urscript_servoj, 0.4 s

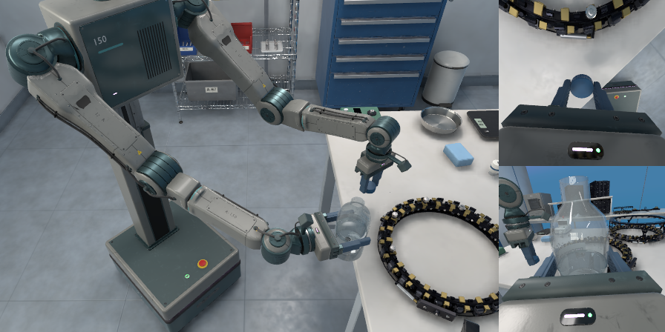R joints 45 -16 36 -94 48 -100, 819 137 169, 50 87 0, 87 -50 0, 78. L joints 45 12 58 8 -103 162, 725 368 78, 0 0 -100, -20 -98 0, 40. Torso joints 850. Camera 1066 -444 933, -54 49 -68, 70 71 -3
servoj([0.7920, -0.2774, 0.6320, -1.6477, 0.8296, -1.7453]) # right
rq_move(74) # right
servoj([0.7795, 0.2059, 1.0095, 0.1481, -1.7911, 2.8302]) # left
rq_move(162) # left
set_torso([0.850])

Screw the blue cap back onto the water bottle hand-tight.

servoj([0.7895, -0.2778, 0.6387, -1.6515, 0.8300, -1.7405]) # right
rq_move(97) # right
servoj([0.9355, 0.1246, 0.9880, 0.0783, -1.9210, 2.8523]) # left
rq_move(252) # left
